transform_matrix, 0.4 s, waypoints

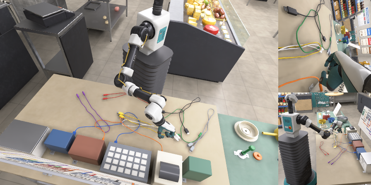R 526 -495 79, 33 -36 -87, 54 83 -14, 7, tips 17 31 107, 18 62 107, 6 43 74, -10 40 66, -22 39 59. Base. Camera 619 -914 910, -40 52 -75, 75 66 7
matrix: -0.775 0.542 0.325 0.526 0.429 0.829 -0.360 -0.495 -0.465 -0.139 -0.874 0.079; gripper: 0.007; thumb: 0.017 0.031 0.107; index: 0.018 0.062 0.107; middle: 0.006 0.043 0.074; ring: -0.010 0.040 0.066; little: -0.022 0.039 0.059
base: 0.000 0.000 0.000

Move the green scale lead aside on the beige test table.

matrix: -0.887 0.102 0.450 0.504 0.088 0.995 -0.051 -0.443 -0.453 -0.006 -0.892 0.071; thumb: 0.017 0.032 0.106; little: -0.021 0.039 0.059
